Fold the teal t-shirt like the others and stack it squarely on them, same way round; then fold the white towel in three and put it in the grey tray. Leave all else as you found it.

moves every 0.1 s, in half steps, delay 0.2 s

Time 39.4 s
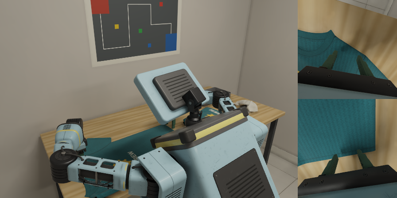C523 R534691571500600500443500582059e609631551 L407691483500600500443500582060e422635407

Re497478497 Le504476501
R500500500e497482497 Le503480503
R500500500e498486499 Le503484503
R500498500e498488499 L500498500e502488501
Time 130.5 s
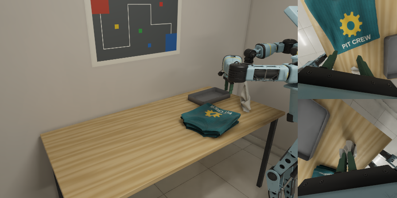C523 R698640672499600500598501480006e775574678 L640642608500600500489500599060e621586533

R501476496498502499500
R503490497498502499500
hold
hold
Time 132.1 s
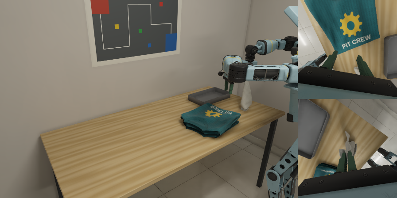C523 R699634671500600500598500478006e775570677 L640642608500600500489500599060e621586533

hold
hold
hold
hold
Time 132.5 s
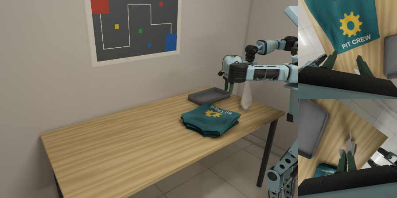C523 R699634671500600500598500478006e775570677 L640642608500600500489500599060e621586533

hold
hold
hold
hold
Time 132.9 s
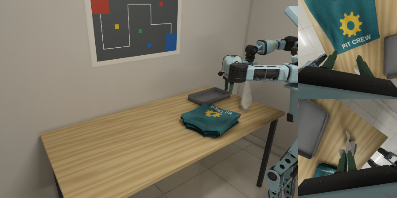C523 R699634671500600500598500478006e775570677 L640642608500600500489500599060e621586533

hold
hold
R502488501
R504476501
R508462499
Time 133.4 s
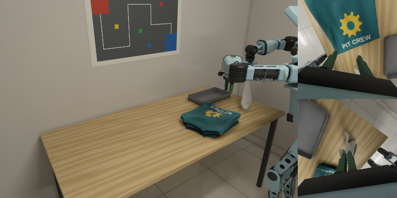C523 R699634671500600500598500478006e775569677 L640642608500600500489500599060e621586533

R511454499
R513448500
R513444500
R513442500
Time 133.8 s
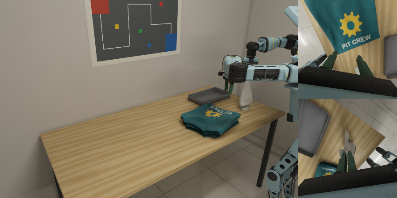C523 R701625671500600500598500478006e778565677 L640642608500600500489500599060e621586533

R513442500
R513444500
R513444500
R513442500
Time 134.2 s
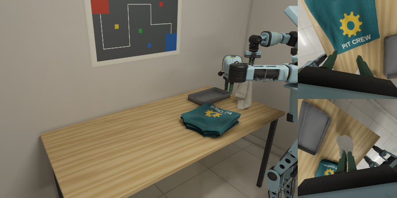C523 R703612671500600500598500478006e781559676 L640642608500600500489500599060e621586533

R513442500
R513442500
R513444500
R513444500501502498500
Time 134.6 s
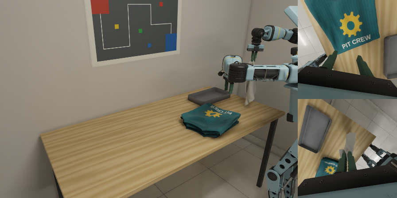C523 R706600671500600500598500478006e783553675 L640642608500600500489500599060e621586533

R513444500
R511446499
R511452499
R508462499
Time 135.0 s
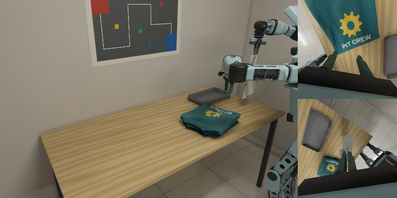C523 R709586671500600500597500478006e785548672 L640642608500600500489500599060e621586533

R506472500
R503484500
hold
hold
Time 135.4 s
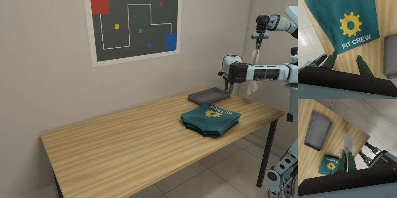C523 R711579671500600500597500478006e785545671 L640642608500600500489500599060e621586533

hold
hold
hold
hold
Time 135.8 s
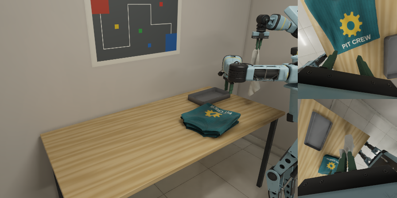C523 R711579671500600500597500478006e785545671 L640642608500600500489500599060e621586533

hold
hold
hold
hold
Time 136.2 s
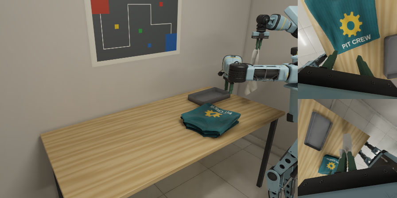C523 R711579671500600500597500478006e785545671 L640642608500600500489500599060e621586533

hold
hold
hold
hold
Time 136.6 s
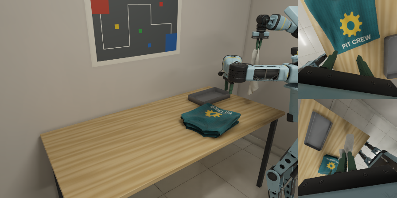C523 R711579671500600500597500478006e785545671 L640642608500600500489500599060e621586533

hold
hold
hold
hold
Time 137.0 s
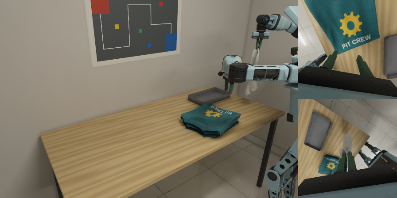C523 R711579671500600500597500478006e785545671 L640642608500600500489500599060e621586533

hold
hold
hold
hold
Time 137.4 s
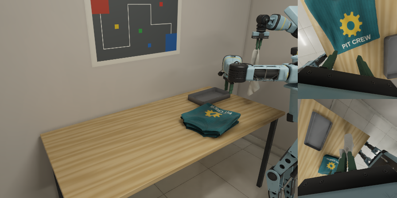C523 R711579671500600500597500478006e785545671 L640642608500600500489500599060e621586533

hold
hold
hold
hold
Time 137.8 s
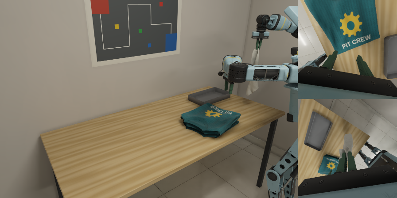C523 R711579671500600500597500478006e785545671 L640642608500600500489500599060e621586533

hold
hold
hold
hold
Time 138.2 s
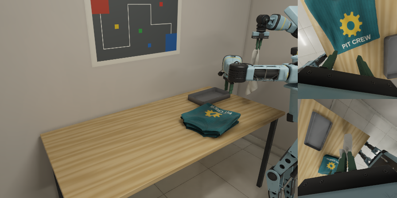C523 R711579671500600500597500478006e785545671 L640642608500600500489500599060e621586533

hold
hold
hold
hold
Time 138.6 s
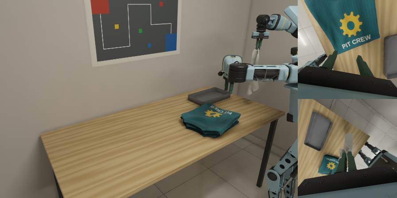C523 R711579671500600500597500478006e785545671 L640642608500600500489500599060e621586533

hold
hold
hold
R499486502505500504500
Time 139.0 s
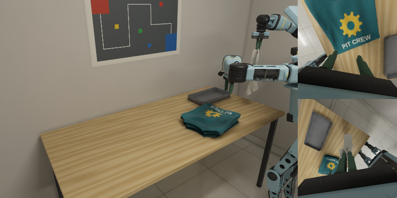C523 R711579671500600500597500478006e785545671 L640642608500600500489500599060e621586533

R497470503508500507500
R497460503511498509500
R497458503511498509500
R499456504511500509500
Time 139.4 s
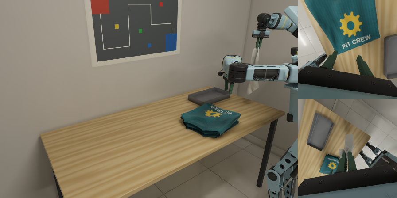C523 R710574672496600505598505478006e786542670 L640642608500600500489500599060e621586533

R497454503512500510500
R497458503511500509500e510474485
R499466502508500507500
R499482502506500502500
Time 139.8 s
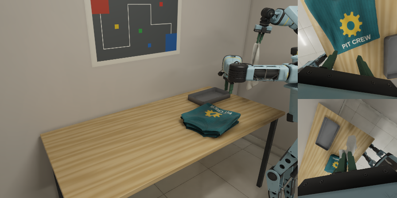C523 R710565673489599513597513479006e788537667 L640642608500600500489500599060e621586533

hold
hold
hold
hold
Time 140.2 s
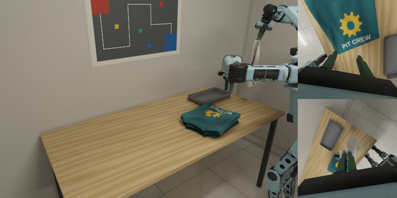C523 R710562673488598516597516480006e789536666 L640642608500600500489500599060e621586533

hold
hold
hold
B500502500
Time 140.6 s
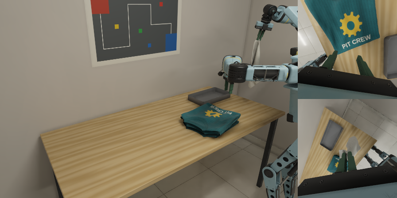C523 R710562673488598516597515480006e789536666 L640642608500600500489500599060e621586533

B500506500
B500510500
B500513500
B499517500
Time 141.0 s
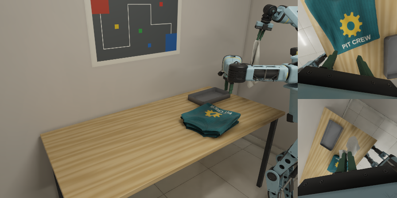C523 R709562672488598516597516480006e787536665 L639642607500600500489500599060e619586532

B499520500
B500523500
B500525500
B499528500
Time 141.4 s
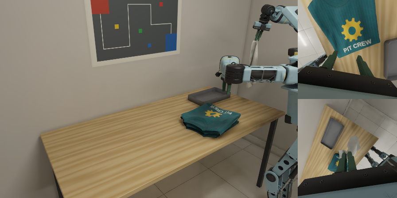C523 R702562667488598516597516480006e780536660 L633642602500600500489500599060e612586527

B499531500
B499533501
B499534501
B499535500
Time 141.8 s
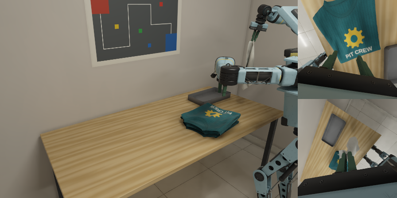C523 R692562660488598516597516480006e769536652 L622642595500600500489500599060e602586518

B500536500
B500538500
B499538500
B499538500
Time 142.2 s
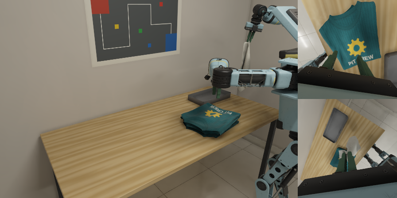C523 R679562650488598516597516480006e756536642 L609642585500600500489500599060e588586509

B499538500
B499537500
B499536500
B499534501
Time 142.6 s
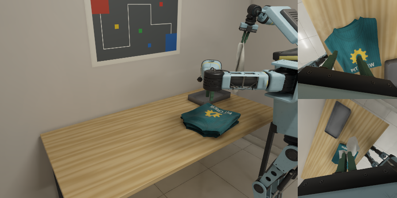C523 R665562640488598516597515480006e742536632 L596642575500600500489500599060e575586499

B499533501
B500531500
B500528500
B499526500
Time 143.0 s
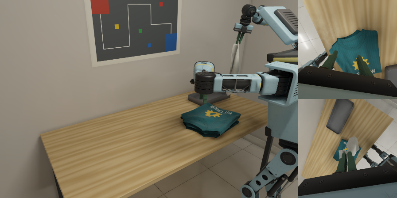C523 R653562631488598516597515480006e730536623 L583642566500600500489500599060e563586490

B499523500
B500520500
B500517500
B500514500
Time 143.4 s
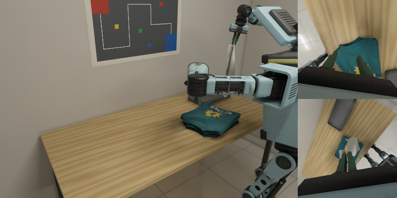C523 R644562624488598516597515480006e722536617 L574642559500600500489500599060e555586484

B500511500
B500507500
hold
hold
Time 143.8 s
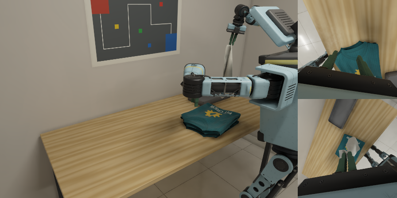C523 R639562621488598516597515480006e718536614 L570642556500600500489500599060e550586481

R503500503499500502500
hold
hold
hold
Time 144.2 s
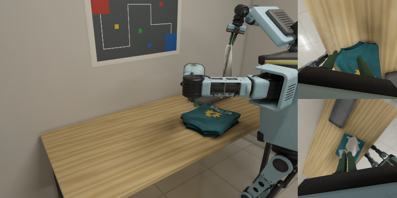C523 R639562621487598515597516480006e718536614 L570642556500600500489500599060e551586481

hold
hold
hold
hold
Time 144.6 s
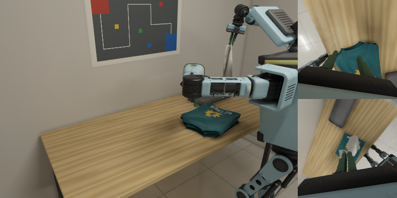C523 R639562621487598515597516480006e718536614 L570642556500600500489500599060e551586481

hold
hold
hold
hold
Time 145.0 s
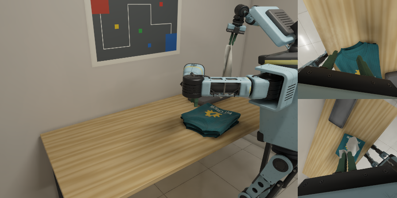C523 R639562621487598515597516480006e718536614 L570642556500600500489500599060e551586481

hold
hold
hold
hold
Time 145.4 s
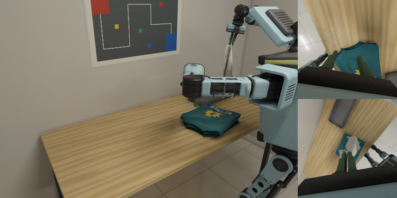C523 R639562621487598515597516480006e718536614 L570642556500600500489500599060e551586481

hold
hold
hold
hold
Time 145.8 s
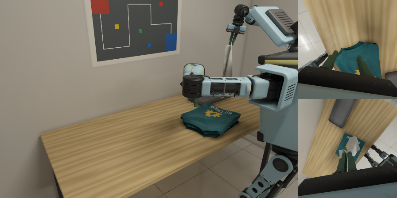C523 R639562621487598515597516480006e718536614 L570642556500600500489500599060e551586481

hold
hold
hold
hold
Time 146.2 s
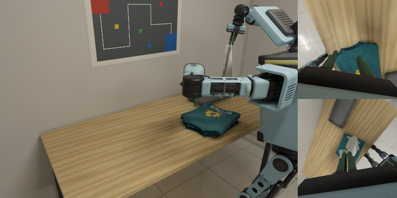C523 R639562621487598515597516480006e718536614 L570642556500600500489500599060e551586481

hold
hold
hold
hold
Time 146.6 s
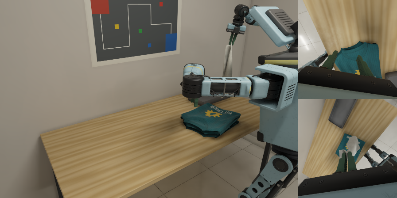C523 R639562621487598515597516480006e718536614 L570642556500600500489500599060e551586481

hold
hold
hold
hold
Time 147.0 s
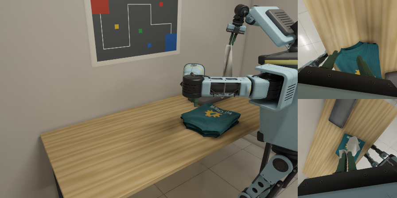C523 R639562621487598515597516480006e718536614 L570642556500600500489500599060e551586481

hold
hold
hold
hold
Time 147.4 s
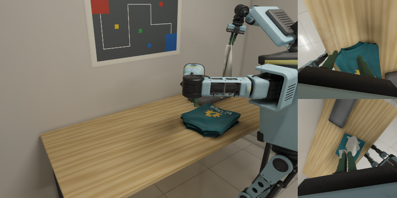C523 R639562621487598515597516480006e718536614 L570642556500600500489500599060e551586481

hold
hold
hold
hold
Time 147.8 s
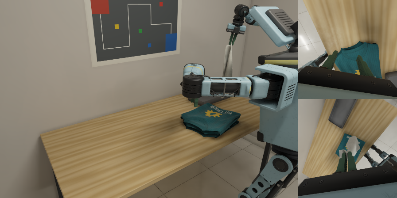C523 R639562621487598515597516480006e718536614 L570642556500600500489500599060e551586481

hold
hold
hold
hold
